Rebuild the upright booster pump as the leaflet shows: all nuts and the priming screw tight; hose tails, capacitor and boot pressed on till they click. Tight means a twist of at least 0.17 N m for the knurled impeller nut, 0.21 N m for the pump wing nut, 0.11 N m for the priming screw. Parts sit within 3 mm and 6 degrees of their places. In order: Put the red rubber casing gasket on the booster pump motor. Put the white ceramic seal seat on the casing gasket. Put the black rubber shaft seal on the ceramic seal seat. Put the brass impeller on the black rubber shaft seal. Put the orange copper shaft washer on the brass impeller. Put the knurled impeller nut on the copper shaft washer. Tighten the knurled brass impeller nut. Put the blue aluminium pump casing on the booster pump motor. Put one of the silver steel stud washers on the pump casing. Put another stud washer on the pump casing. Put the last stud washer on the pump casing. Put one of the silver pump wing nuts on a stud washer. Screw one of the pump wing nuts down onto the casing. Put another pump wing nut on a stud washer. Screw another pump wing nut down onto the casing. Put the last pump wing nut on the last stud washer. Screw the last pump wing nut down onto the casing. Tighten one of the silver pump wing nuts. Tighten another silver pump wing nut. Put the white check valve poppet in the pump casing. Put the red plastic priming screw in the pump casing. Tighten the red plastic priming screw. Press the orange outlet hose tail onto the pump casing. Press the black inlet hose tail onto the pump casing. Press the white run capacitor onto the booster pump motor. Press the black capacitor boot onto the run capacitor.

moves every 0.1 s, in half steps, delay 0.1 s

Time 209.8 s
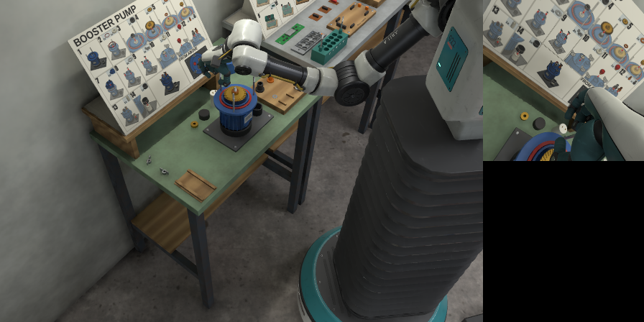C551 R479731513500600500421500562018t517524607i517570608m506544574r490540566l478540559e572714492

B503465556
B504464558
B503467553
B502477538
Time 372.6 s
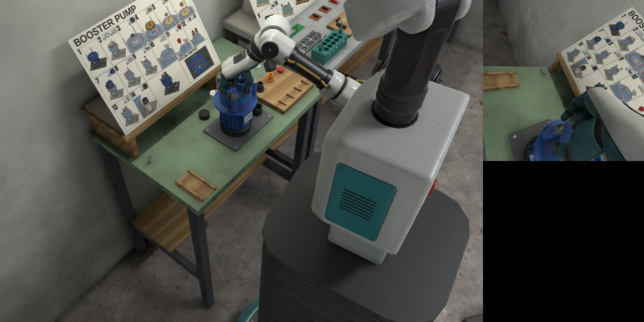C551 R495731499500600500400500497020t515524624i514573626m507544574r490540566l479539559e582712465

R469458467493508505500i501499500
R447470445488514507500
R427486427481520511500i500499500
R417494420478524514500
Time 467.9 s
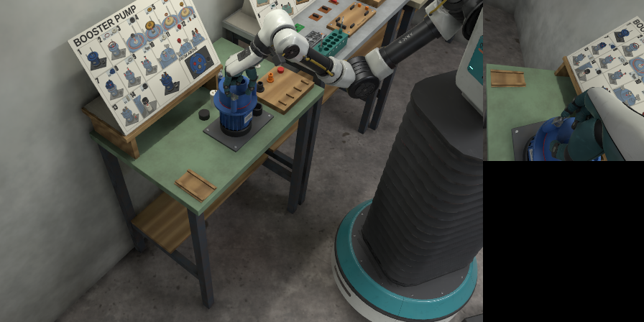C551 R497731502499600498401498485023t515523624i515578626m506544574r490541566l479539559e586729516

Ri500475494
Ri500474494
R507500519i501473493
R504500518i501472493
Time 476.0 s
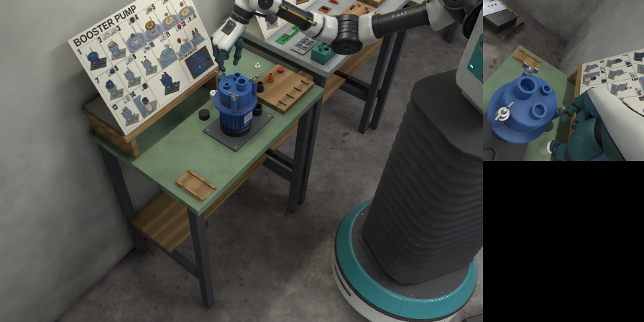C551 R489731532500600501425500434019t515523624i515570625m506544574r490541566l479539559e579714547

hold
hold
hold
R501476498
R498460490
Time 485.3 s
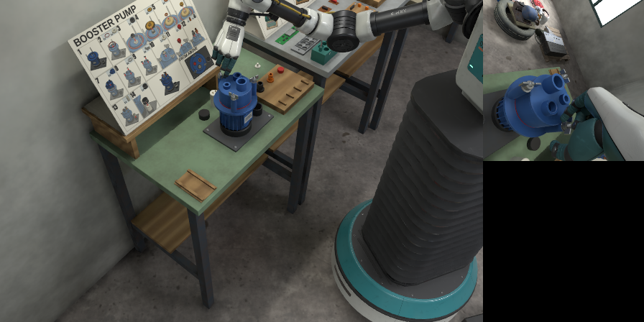C551 R488731528475597504485500401019t515523624i515571626m506544574r490541566l479539559e575710544

hold
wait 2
R499496496
R497498495
R494498491
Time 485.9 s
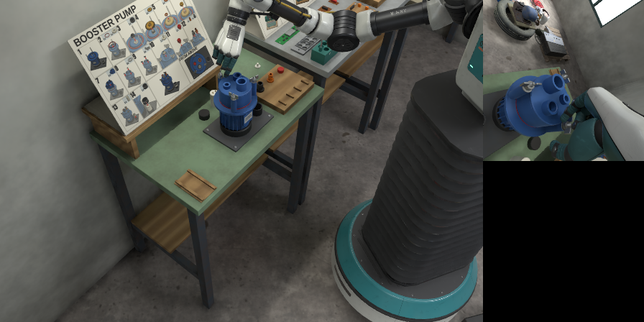C551 R488731528475597504485500401019t515523624i515571626m506544574r490541566l479539559e575710545

R494498491
R491496490
R492494492
R492496494
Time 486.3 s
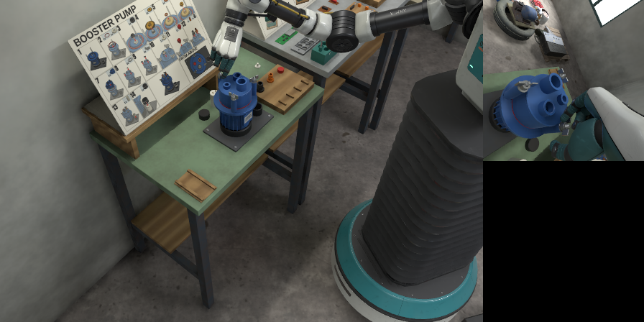C551 R486731527475597504485500401019t515523624i515571626m506544574r490541566l479539559e574708542

R490496494
R487496497
R483496498i498503500
R502498500500500500500
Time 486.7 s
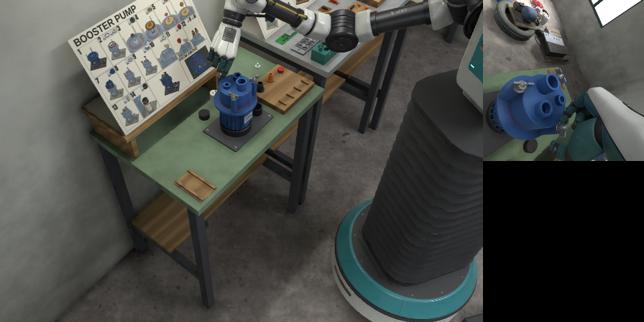C551 R485731526475597504486500401017t515523624i517567625m506544574r490541566l479539559e572706540

Ri497506500
Ri497506500
Ri497505500
Ri497506501
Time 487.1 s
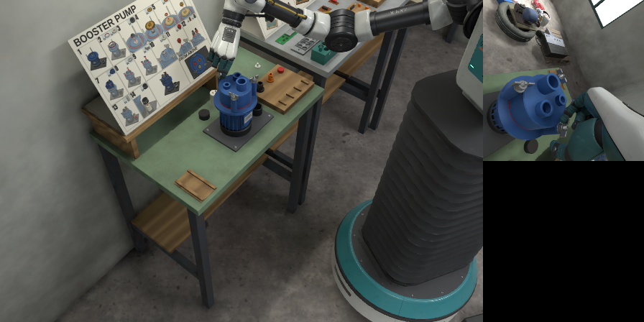C551 R486731526476597503487500401018t515523624i516568624m506544574r490541566l479539559e572706540

Ri497506501
Ri497506501
R493494497
R487494497i497507501
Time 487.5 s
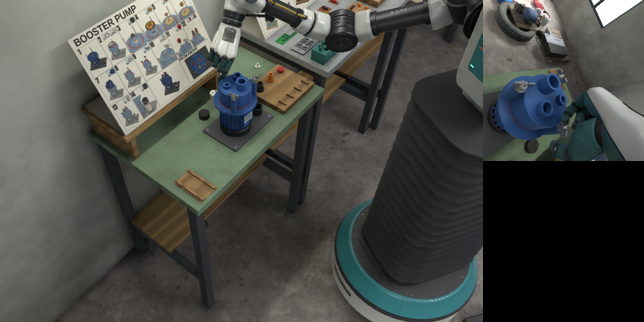C551 R486731526476597503486500401018t515523624i515569625m506544574r490541566l479539559e572707541

R483494498
R482494500
R480496501i495509501
R478496503
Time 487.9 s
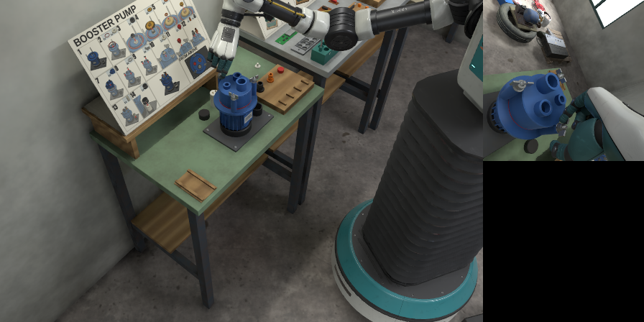C551 R485731526477597503487500401018t515523624i517568625m506544574r490541566l479539559e571704539

R476496504i494509501
R475496506i494509501
Ri494509501
Ri493509501
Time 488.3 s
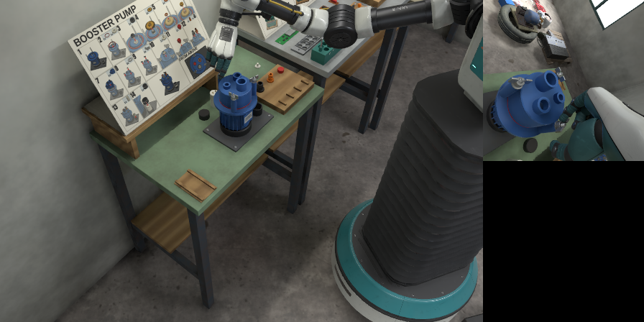C551 R484731527477597503488500401019t515523624i517570626m506544574r490541566l479539559e569701538

hold
hold
hold
Ri492505499
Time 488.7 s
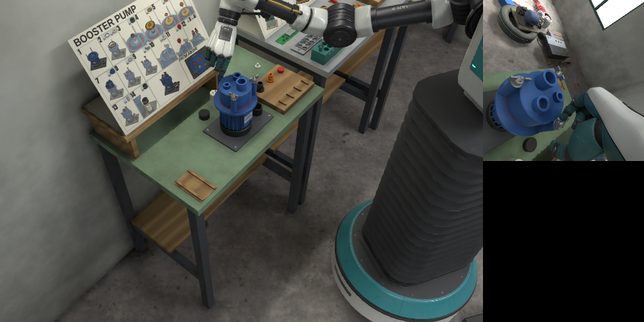C551 R484731527477597503489500401020t515523624i517572627m506544574r490541566l479539559e569700538

hold
R489498496i492504498
R502496491i492504499
R514496489i493502499
R519492491
R520482497i496498499
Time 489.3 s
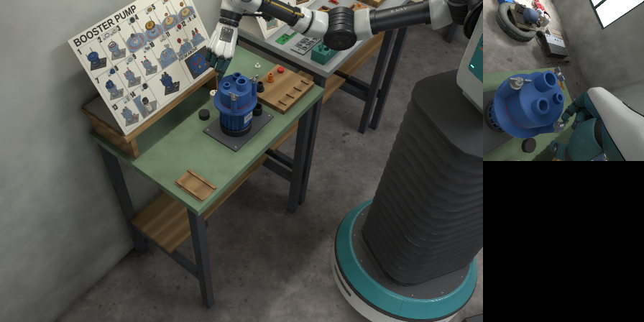C551 R484731526476597503487500401022t515523624i513576626m506544574r490541566l479539559e571705539

R517462502i500495499
R518454523500504500500i501495499
R525462554499508496500i501496500
R537478586498514492500
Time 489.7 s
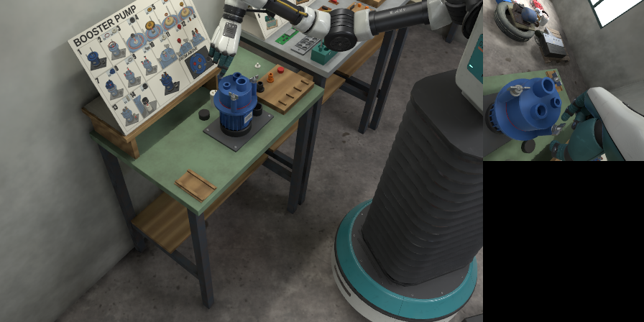C551 R486726527475597504486500401020t515523624i514573625m506544574r490541566l479539559e572706542

R543488605496516491500
R545498611496518491500
R545508611496520491500
R545524604496522491500
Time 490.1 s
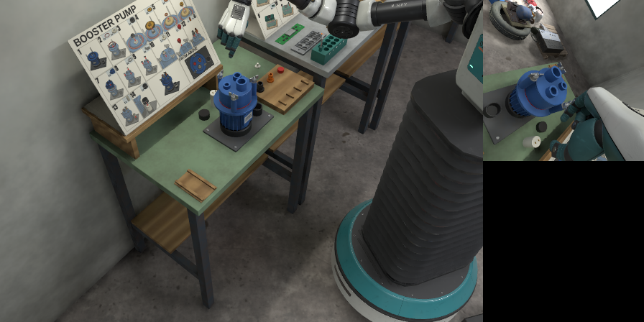C551 R494724545481598504476499403019t515523624i515571625m506544574r490541566l479539559e579705558

R544540599496522491500
R541556593495524489500
R536570584495524489500
R532582575495524489500
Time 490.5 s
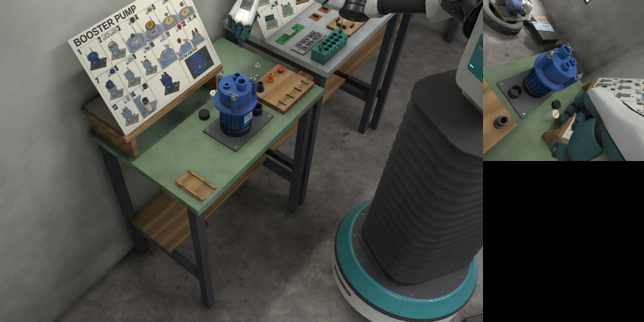C551 R502731565488599504462499408019t515523624i515571625m506544574r490541566l479539559e590704574

R529590569496522491500
R528592567496520491500
R530592567498520490500
R529588561498518492500
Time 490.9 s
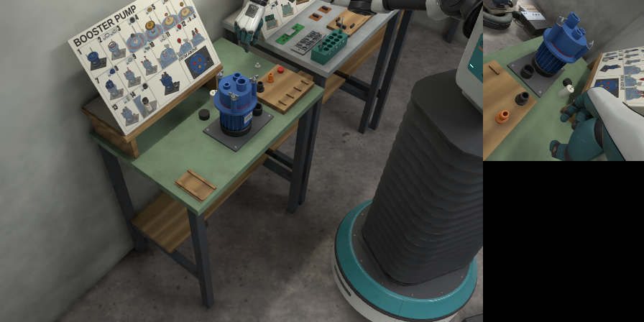C551 R507749579495600501448499414019t515523624i515571625m506544574r490541566l479539559e597704580

R525582554499516494500
R519568539499510496500
R514552523499506496500
R508530506500504498500
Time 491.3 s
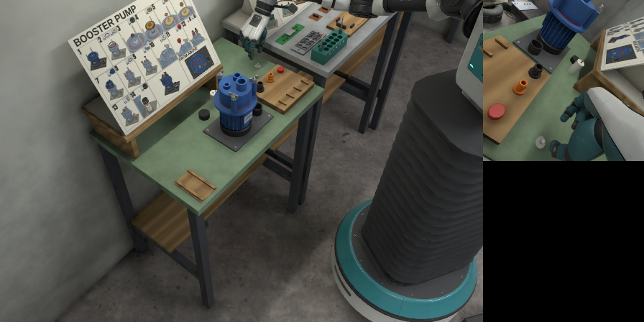C551 R512765590500600500439500420019t515523624i515571625m506544574r490541566l479539559e597707579

R506512499
hold
hold
hold
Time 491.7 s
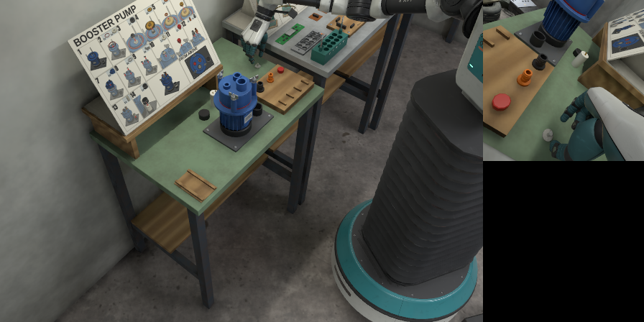C551 R512770591501600499438500421019t515523624i515571625m506544574r490541566l479539559e595708577

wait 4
R506494499
hold
hold
hold
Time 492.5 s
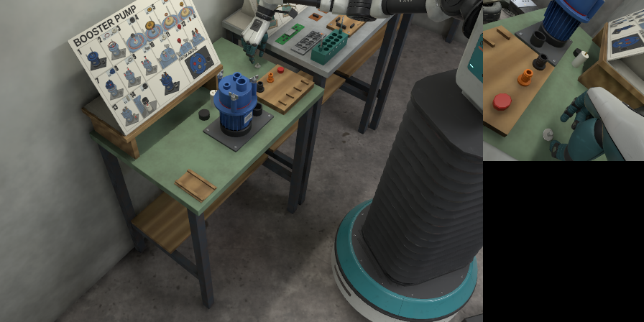C551 R513770591501600500438500421019t515523624i515571625m506544574r490541566l479539559e595708577

R507510496502500501500t500504500i500494500
R509524494
R509530494500502502500t500504500i500495500
R505524497500502502500t500504500
R505510497500500502500t500506499i501492498m500500499r500500499
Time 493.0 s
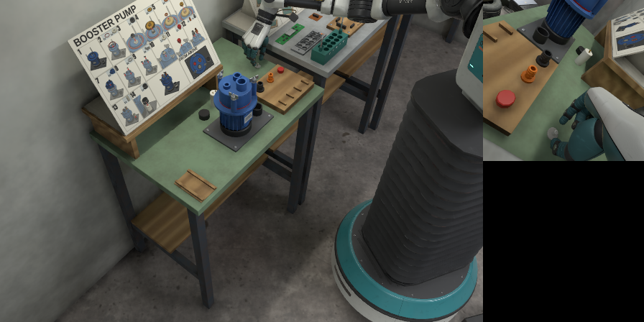C551 R513774590501600500438500422013t515527624i515565626m506544574r490541566l479539559e596709577

Rt500502500i500499500m499500500r500499500
hold
R504496499m500500501
R504496499
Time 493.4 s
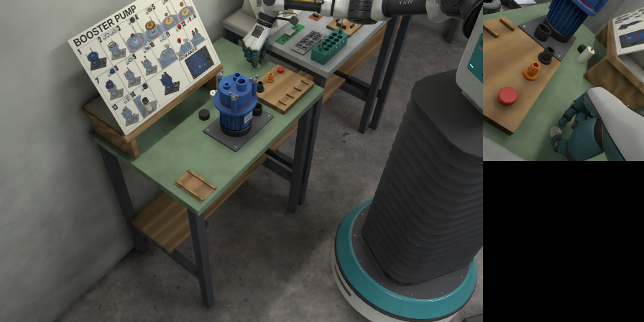C551 R513776590500600500438500422008t515530624i515563625m506544574r490540566l479539559e596710576

hold
Rr500501500
Rt500505500i501494500
hold
